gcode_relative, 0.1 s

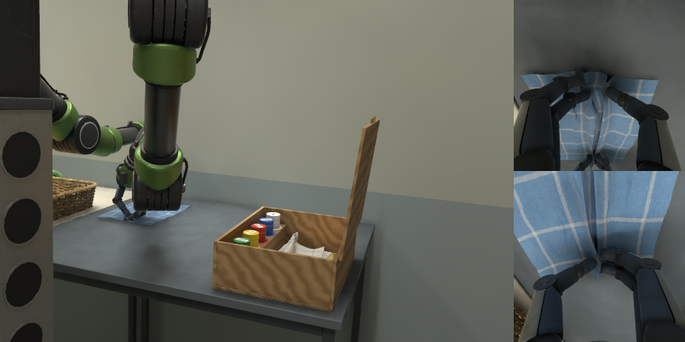R 535 150 813, 0 -2 -100, 1 -100 2, 4, tips 0 -12 139, 12 9 141, -12 8 141. L 736 157 814, 0 3 -100, 1 -100 -3, 26, tips 0 17 140, 12 -31 144, -12 -21 143. Base. Camera -559 -639 1200, 92 34 -18, 36 -93 5

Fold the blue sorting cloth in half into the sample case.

T1 G91 G1 X0.0 Y0.0 Z0.0 A0.0 B0.0 C0.0 S0.0
T1 M100 (thumb) 0.0 1.9 -0.5
T1 M100 (index) 0.0 -2.4 -0.5
T1 M100 (middle) 0.0 -2.3 -0.4
T2 G91 G1 X-0.3 Y0.2 Z-0.1 A0.0 B0.0 C0.0 S0.0
T2 M100 (thumb) 0.0 -1.7 -0.8
T2 M100 (index) 0.0 2.8 -0.9
T2 M100 (middle) 0.0 2.2 -0.6
